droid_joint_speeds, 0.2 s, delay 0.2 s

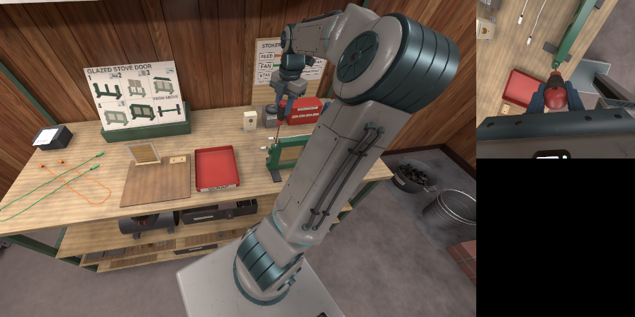R joints 82 23 56 97 -20 71 -126, 428 -298 360, 0 0 -100, -97 -24 0, 31. Torso joints 589. Base. Head -28 50. Camera -9 114 777, 57 -30 -77, -47 -88 0

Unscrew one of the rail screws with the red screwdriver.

[-0.35, -0.09, -0.48, -0.04, 0.20, -0.01, 1.89, 0.81, 0.000, 0.000, 0.000, 0.00, 0.00, 0.00]
